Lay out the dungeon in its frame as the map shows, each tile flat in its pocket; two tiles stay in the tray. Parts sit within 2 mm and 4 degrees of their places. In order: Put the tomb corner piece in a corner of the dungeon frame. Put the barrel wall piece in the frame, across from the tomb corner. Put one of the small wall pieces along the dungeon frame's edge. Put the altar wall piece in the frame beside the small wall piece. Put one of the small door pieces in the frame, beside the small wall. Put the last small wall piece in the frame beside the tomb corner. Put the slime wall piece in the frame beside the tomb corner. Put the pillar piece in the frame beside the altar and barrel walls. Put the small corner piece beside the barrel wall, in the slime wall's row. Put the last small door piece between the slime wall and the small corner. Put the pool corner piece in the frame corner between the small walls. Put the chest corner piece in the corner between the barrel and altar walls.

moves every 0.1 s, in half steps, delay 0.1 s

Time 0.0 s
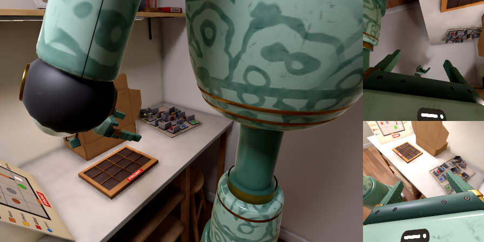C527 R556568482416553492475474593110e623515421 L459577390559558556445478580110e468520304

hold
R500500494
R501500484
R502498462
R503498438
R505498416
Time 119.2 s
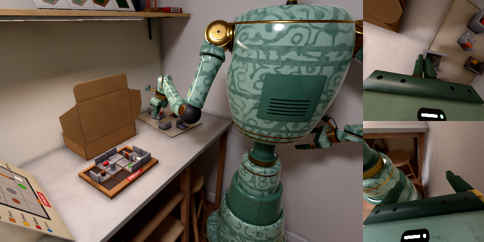C527 R648637463446554565563474573110e684555377 L462625511467593519549500587006e509587438

L472500392500462500500
L472498392500462500500
L472498392498460500500
L472500392498460500500
L472500390498460500500
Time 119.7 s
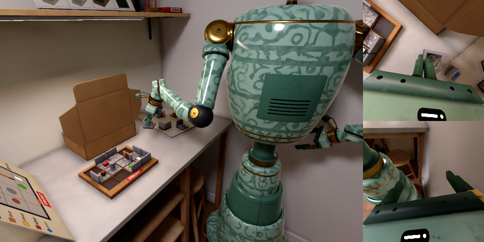C527 R648637462446554565563474573110e684555377 L454625480463593505512500599006e521584422

L472498390500462500500
L474498390500462500500
L472498388498460500500
L474500390498460500500
L472500388498462502500
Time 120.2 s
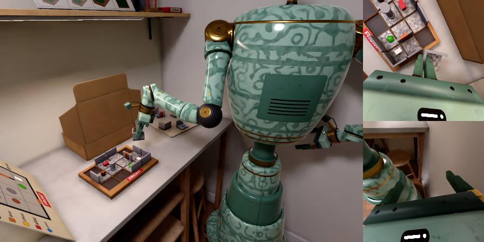C527 R648637462446554565563474573110e684555377 L447625451464593492476500597006e526579415

L474498386500462502500
L474498388500462500500
L474498388500462500500
L472500390498462500500
L474502390498462500500
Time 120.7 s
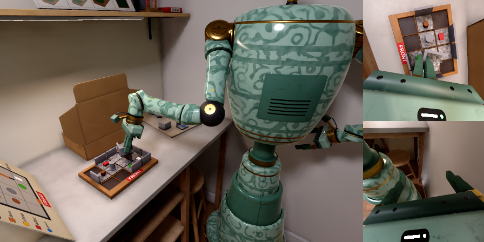C527 R648637462446554565563474573110e684555377 L440625421469593480444500583006e525575409

L474506392498462500500
L479506405500462502500
L482506423500464502500
L489506449498474500500
L493502474498484500500
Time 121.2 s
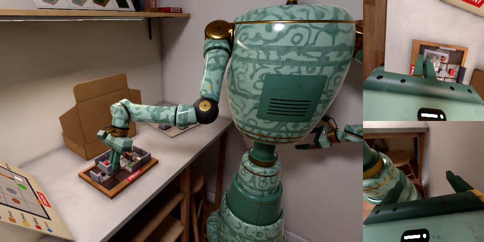C527 R648637462446554565563474573110e684555377 L434627399477593472421500562006e519572408

L499500490
hold
L500500500
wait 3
L500504500
L500512498502500502500
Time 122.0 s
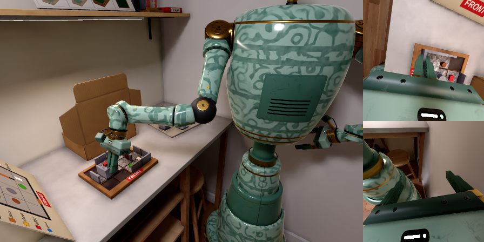C527 R648637462446554565563474573110e684555377 L434627397478593470419500559006e519572408

L502526498
L502536500
L500540500
L500540502
L500534500
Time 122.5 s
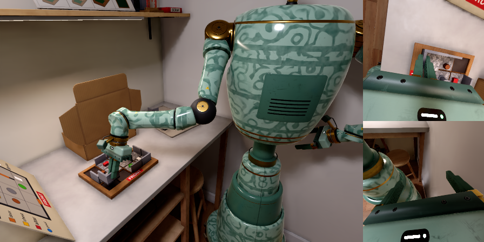C527 R648637462446554565563474573110e684555377 L434634397477593471419499559006e519574410

L500528500
L500518502
L500508502
L500502500
hold
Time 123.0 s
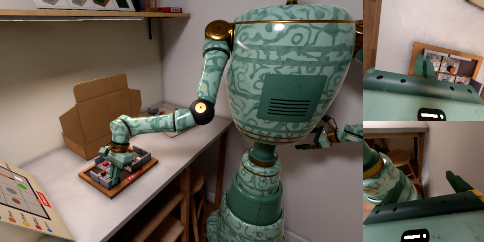C527 R648637462446554565563474573110e684555377 L434641397477593471419499559006e518575412

hold
L500502500500500500511
hold
hold
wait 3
L500490500
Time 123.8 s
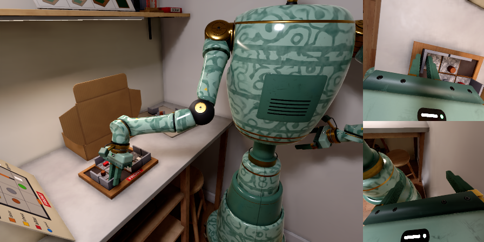C527 R648637462446554565563474573110e684555377 L434641397477593471419499559017e518575412

L500478500
L502460500
L504450506
L509454525500504500500
L515466547500506498500
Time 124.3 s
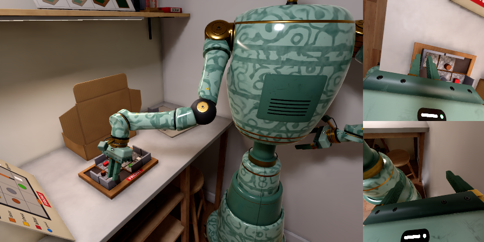C527 R648637462446554565563474573110e684555377 L435634397477593471419499559017e519574410

L526482574500508498500
L535496596500508500500
L540502608500510500500
L540502610500510500500
L538502612500510498500
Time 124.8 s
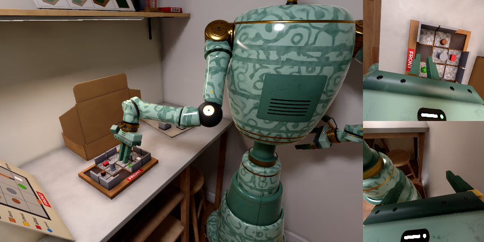C527 R648637463446554565563474573110e684555377 L443629420475593472425499566017e527580415

L536502612502508498500
L536502612500508500500
L536502614500510500500
L534502616500510500500e503532556
L530502612500510500500e499528558
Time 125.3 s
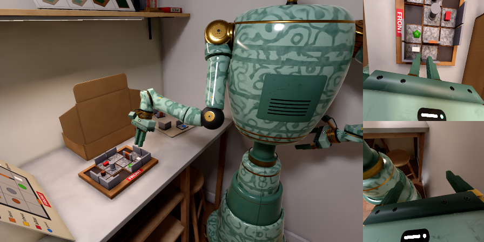C527 R648637462446554565563474573110e684555377 L452629447473593475430499571017e530587426

L528502614500510500500e498528566
L526500616500510500500e498526574
L524502615500510498500e496524578
L522502613500510500500e494518578
L520500615500510500500e492514578
